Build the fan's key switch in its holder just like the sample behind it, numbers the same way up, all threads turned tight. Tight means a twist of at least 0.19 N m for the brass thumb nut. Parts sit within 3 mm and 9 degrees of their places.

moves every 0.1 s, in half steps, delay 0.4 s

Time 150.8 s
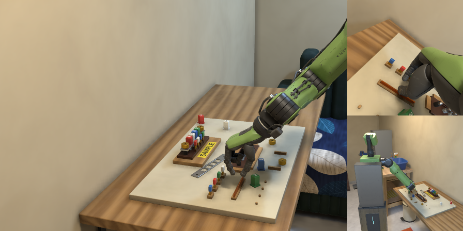C520 R539647536495600502406495534004t515533624i516561625m506544574r490540566e603601590

R502532497498500496500
R501554498497502493500
R501554498497502493500
R502542497498500496500
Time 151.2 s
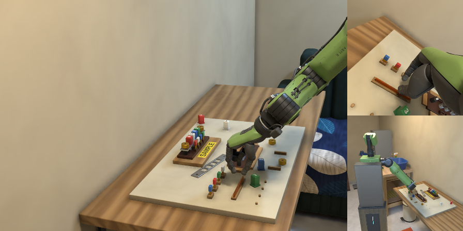C520 R539647538495600503407494537005t515532624i516562626m506544574r490540566e603600592

R502524497
hold
R502506497500500500500
hold
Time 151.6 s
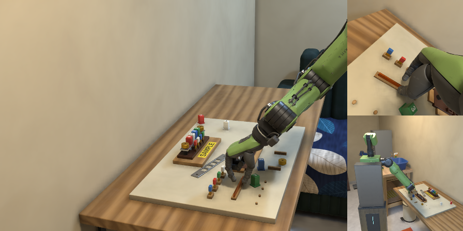C520 R539655538499600501407499538006t515531625i515562625m506544574r490540566e606603590

Rt500505500i500496500
Rt500506500
Rt500506500i501495500
Rt500506500i501495500
Rt500505500i501495500
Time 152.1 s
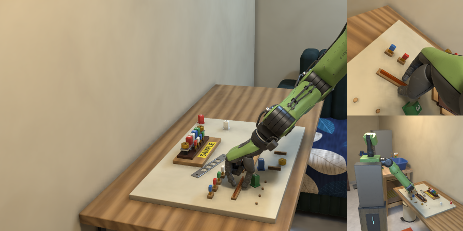C520 R539658538500600500407500537006t515531625i515562625m506544574r490540566e607604589

Rt500505500i500495500
Rt500503499i500497499
Rt500505498i500495498m500500498r500500498
R502504497i501496498m500500497r500500497
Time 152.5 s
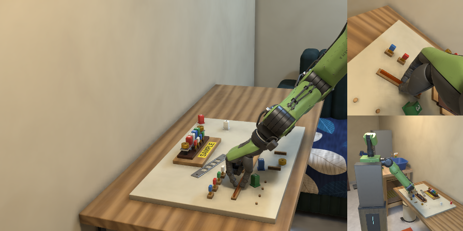C520 R539658538500600500407500537000t515539625i516556626m506544574r490540566e607604589

R502494497501500503500t500507498i501494498m500500497
R502480497502498504500m500500497r500500497
R503464495504498505500
R505452496505498508500
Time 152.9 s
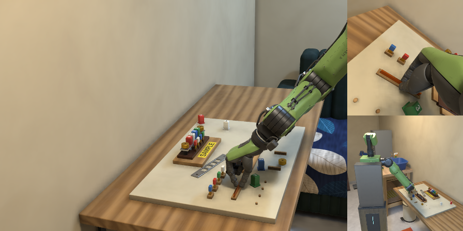C520 R539658538500600500407500537000t515540625i516555626m506544573r490540565e607604589

R505446496505500508500m500500498r500501499
R505448496505500508500
R502468494
R500492496502500501500
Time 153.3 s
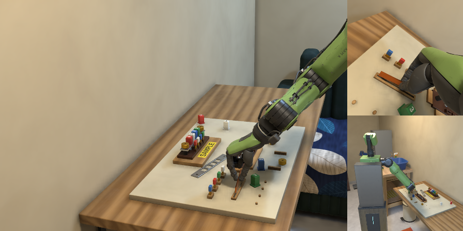C520 R539651538497600502407496536000t514541625i516555626m506544570r490540561e605602591

hold
hold
hold
hold
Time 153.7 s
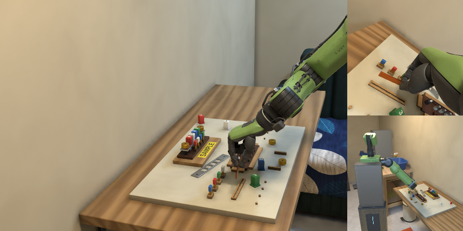C520 R539641538492600504407491536000t514541625i516555626m506544568r490541561e601598593

B500500497
B500500488
B500500475
R503504499 B500500462
B500500451
R503506499t502505498 B500500441
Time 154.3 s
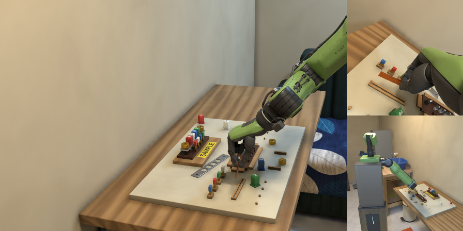C520 R539641538492600505407491536000t514541625i516555626m506544568r490541561e601598593

R504506497 B500500433
B500500428
B500500424
B500500423
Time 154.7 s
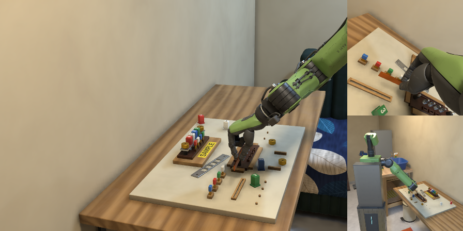C520 R542641553493600506411491546000t514541625i516555626m506544568r490541561e609598601

B500500424
B500500429
B500500434
B500500443
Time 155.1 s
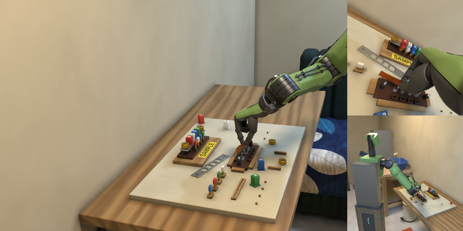C520 R551642581494600507423491563000t515540624i516554626m506544568r490541561e627598614

B500500452
B500500464
R498504496 B500500476
B500500489
